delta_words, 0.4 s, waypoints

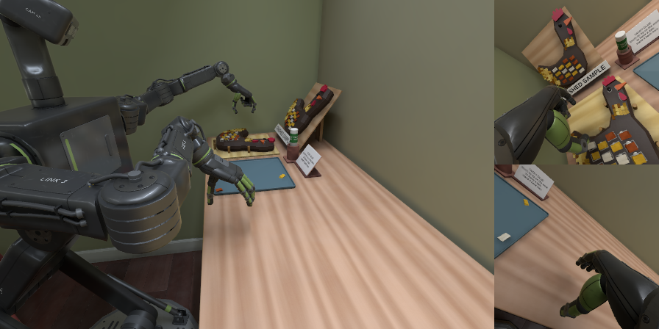R -62 374 607, -1 100 0, 100 1 7, 88, tips 15 -5 124, 21 98 125, 4 98 126, -12 99 122, -28 99 105. L -24 286 1261, -3 100 1, -99 -3 -14, 44, tips 15 -6 120, 15 -88 121, 6 -44 74, -10 -40 66, -21 -39 60. Base. Camera 461, -2 41 91, 100 4 0

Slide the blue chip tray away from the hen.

R right 0 close 16t500493499i495507499m501447461r502444470l506452495 L right 0 close 1t500500500m500500499r500500499l499500500 B500500500
